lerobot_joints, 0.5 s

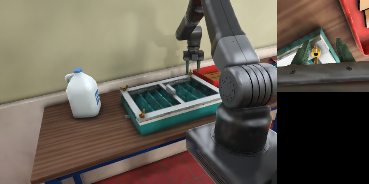R joints 14 57 66 0 57 10, 635 -208 95, 0 0 -100, -40 -92 0, 52. Torso joints 448. Base. Camera -301 420 533, 86 -25 -45, -33 -94 -9
{"j1.pos": 13.8, "j2.pos": 56.8, "j3.pos": 66.4, "j4.pos": 0.1, "j5.pos": 56.7, "j6.pos": 9.6, "grip.pos": 47, "t1.pos": 448.1, "forward.pos": 0.0, "left.pos": 0.0, "turn_left.pos": 0.0}

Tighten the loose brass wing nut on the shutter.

{"j1.pos": 16.7, "j2.pos": 55.0, "j3.pos": 70.6, "j4.pos": -0.3, "j5.pos": 54.5, "j6.pos": 12.1, "grip.pos": 47, "t1.pos": 448.1, "forward.pos": -0.1, "left.pos": 0.1, "turn_left.pos": 0.0}
